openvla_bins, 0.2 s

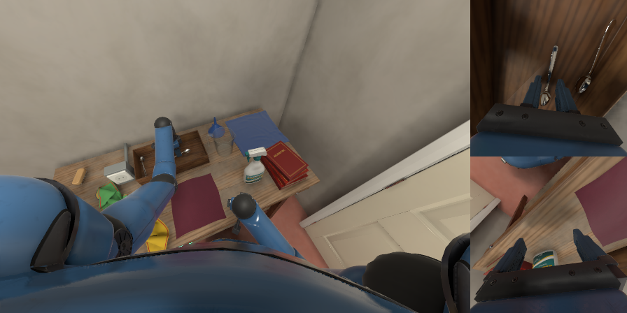R 34 214 701, 3 27 96, -99 -10 6, 94. L -336 -25 924, 1 56 83, -50 -72 48, 30. Base. Camera 790, 0 -56 -83

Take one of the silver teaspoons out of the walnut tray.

128 128 128 128 128 128 255 129 130 131 128 128 128 81 128 128 128
